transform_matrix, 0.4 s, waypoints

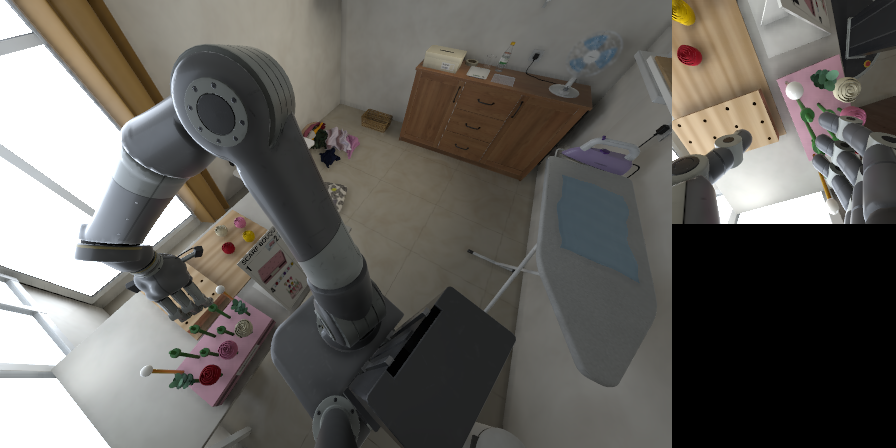R 431 258 1053, -2 0 -100, -99 14 2, 79, tips 0 -52 176, 30 50 178, 0 50 178, -30 50 178. Base. Camera -9 107 1695, 41 -40 -82, -70 -71 0
matrix: -0.141 -0.990 -0.017 0.431 -0.990 0.141 0.004 0.258 -0.002 0.017 -1.000 1.053; gripper: 0.079; thumb: 0.000 -0.052 0.176; index: 0.030 0.050 0.178; middle: 0.000 0.050 0.178; ring: -0.030 0.050 0.178
base: 0.000 0.000 0.000

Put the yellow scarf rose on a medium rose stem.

matrix: -0.406 -0.914 -0.005 0.542 -0.914 0.406 -0.001 0.163 0.003 0.005 -1.000 1.043; gripper: 0.080; thumb: 0.000 -0.053 0.176; middle: 0.000 0.051 0.178; ring: -0.030 0.051 0.178
